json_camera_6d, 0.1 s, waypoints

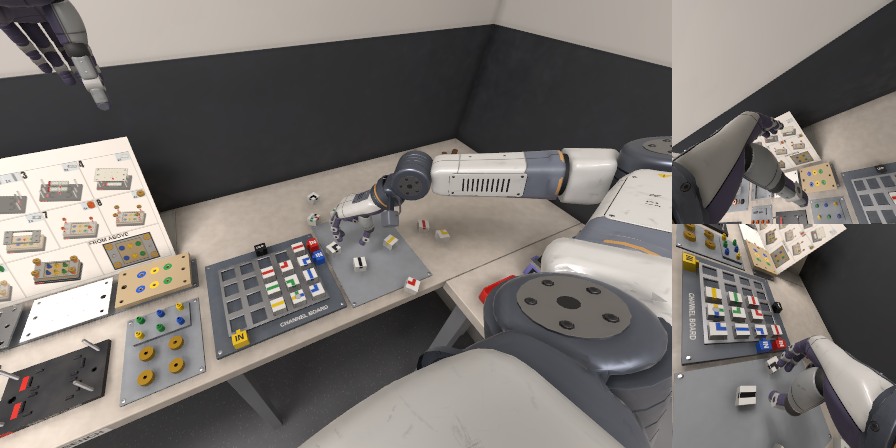R 37 32 659, 0 70 72, -94 -24 23, 39, tips 16 20 124, 24 73 126, 6 74 126, -10 40 66, -21 39 59. L -325 -186 373, 0 70 71, 61 57 -56, 96, tips 15 12 123, 21 -106 124, 4 -106 125, -13 -107 122, -28 -104 102. Base. Camera 1431, 0 -70 -71
{"right": {"position": [0.037, 0.032, 0.659], "rotation": [-0.327, 0.675, -0.661, -0.945, -0.237, 0.225], "gripper": 0.039, "thumb": [0.016, 0.020, 0.124], "index": [0.024, 0.073, 0.126], "middle": [0.006, 0.074, 0.126], "ring": [-0.010, 0.040, 0.066], "little": [-0.021, 0.039, 0.059]}, "left": {"position": [-0.325, -0.186, 0.373], "rotation": [0.794, -0.435, 0.424, 0.608, 0.567, -0.556], "gripper": 0.096, "thumb": [0.015, 0.012, 0.123], "index": [0.021, -0.106, 0.124], "middle": [0.004, -0.106, 0.125], "ring": [-0.013, -0.107, 0.122], "little": [-0.028, -0.104, 0.102]}, "base": [0.000, 0.000, 0.000]}

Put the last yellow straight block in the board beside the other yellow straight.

{"right": {"position": [0.096, 0.020, 0.675], "rotation": [-0.517, 0.614, -0.597, -0.856, -0.367, 0.363], "gripper": 0.039, "thumb": [0.016, 0.020, 0.124], "index": [0.024, 0.073, 0.126], "middle": [0.006, 0.074, 0.126], "ring": [-0.010, 0.040, 0.066], "little": [-0.021, 0.039, 0.059]}, "left": {"position": [-0.325, -0.186, 0.373], "rotation": [0.794, -0.434, 0.425, 0.608, 0.567, -0.556], "gripper": 0.096, "thumb": [0.015, 0.012, 0.123], "index": [0.021, -0.106, 0.124], "middle": [0.004, -0.106, 0.125], "ring": [-0.013, -0.107, 0.122], "little": [-0.028, -0.104, 0.102]}, "base": [0.000, 0.000, 0.000]}
